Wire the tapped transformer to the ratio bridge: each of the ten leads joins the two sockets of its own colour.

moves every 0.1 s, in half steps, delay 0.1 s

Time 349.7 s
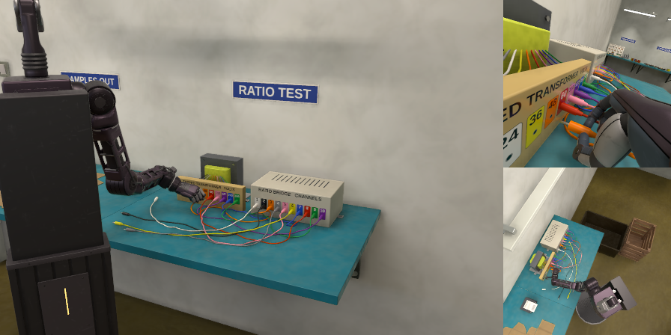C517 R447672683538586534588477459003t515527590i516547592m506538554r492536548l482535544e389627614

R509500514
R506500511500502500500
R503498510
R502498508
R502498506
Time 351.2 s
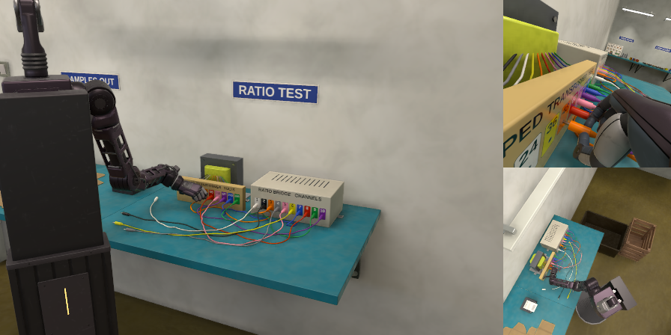C517 R449672688539586534587477457001t515528590i516547591m506538554r492536548l482535543e390625620

R503500510t502515492i503486491
R503500510t503517491i504484489
R504498511t503520489i504482487
R504498511t504522487i505480485m500500499
R506498513t504524484i505478482
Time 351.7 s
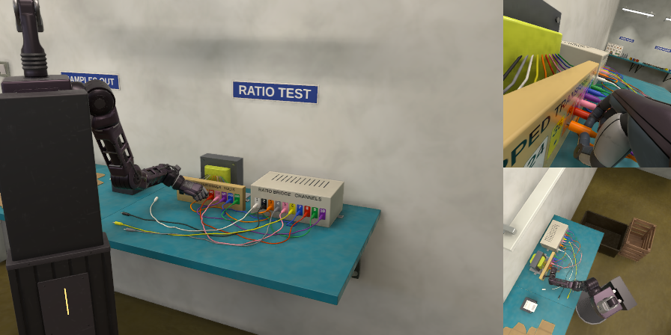C517 R450672689539586533587477457001t515529590i516547591m506538553r492536547l482535543e391624622

R507498515t505524483i506477481
R507500515
R505500515
R504500518
R504500520
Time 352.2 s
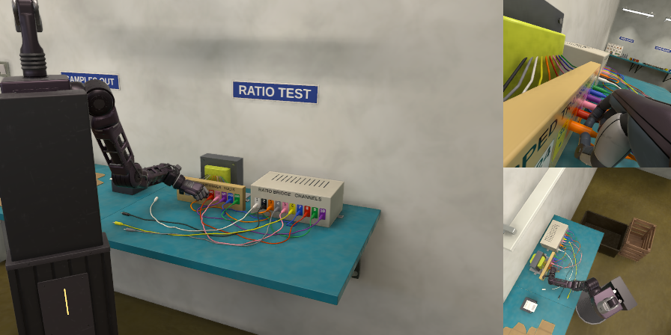C517 R450672690539586533587477456001t514529590i515547592m506538552r492536547l482535543e392623624

R504498520
R506498517
R507498517
R509498514
R506498511
R503498510
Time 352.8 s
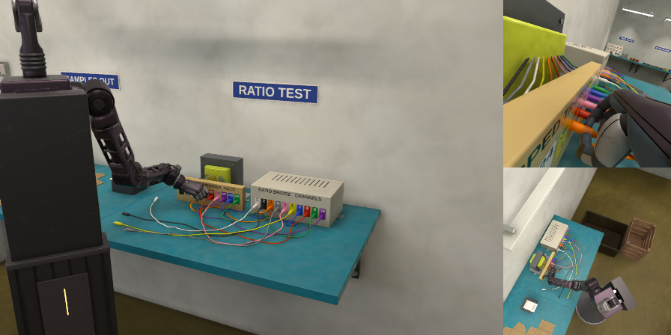C517 R450672690539586533587477456000t513530590i515547592m506538552r492536547l482535543e392623624

hold
R503498510
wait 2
Rt503513493i503486492
Rt500501500i500499500
Rt500498500i500502500
Rt501496500i500504500
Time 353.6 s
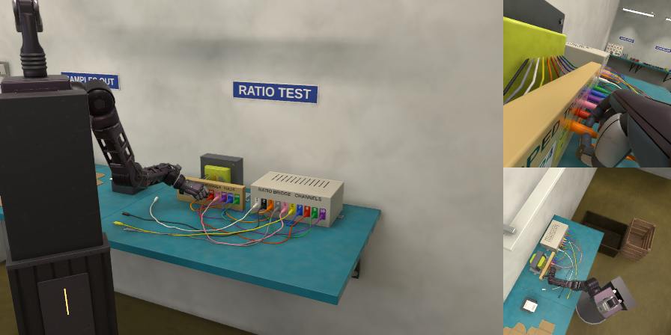C517 R450672691539586534587477457002t512528590i515548592m506538552r492536547l482535543e392623624

Rt501494501i499507500m500499502r500500501l500500501
Rt502494501i499507499m500499505r500498505l500499503
Rt501499501i499507500m499500506r500499503l500499502
R499500496t501501500i499505500m499500505r500498504l501499504
R498492494m500500505r500498503l500500503
